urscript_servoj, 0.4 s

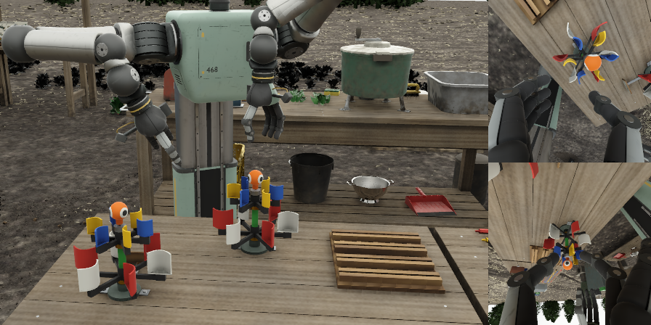R joints 112 83 -110 132 -66 22 -33, 382 -253 1133, 2 50 -87, -100 5 1, 32, tips 0 -26 145, 23 103 129, 0 24 147, -23 102 129. L joints 129 10 -113 126 -55 23 -43, 359 5 1160, -1 -1 -100, 37 -93 0, 61, tips 0 40 145, 23 -38 147, 0 -38 147, -23 -38 147. Torso joints 874. Base. Camera 1661 -599 1550, -87 37 -31, 39 92 1
servoj([1.9558, 1.4478, -1.9117, 2.2987, -1.1465, 0.3789, -0.5802]) # right
rq_move(191) # right
set_thumb([0.000, -0.026, 0.145]) # right
set_index([0.023, 0.103, 0.129]) # right
set_middle([0.000, 0.024, 0.147]) # right
set_ring([-0.023, 0.102, 0.129]) # right
servoj([2.2584, 0.1827, -1.9635, 2.2036, -0.9562, 0.4021, -0.7462]) # left
rq_move(132) # left
set_thumb([0.000, 0.040, 0.145]) # left
set_index([0.023, -0.038, 0.147]) # left
set_middle([0.000, -0.038, 0.147]) # left
set_ring([-0.023, -0.038, 0.147]) # left
set_torso([0.874])
set_base([0.000, 0.000, 0.0000])

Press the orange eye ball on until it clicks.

halt
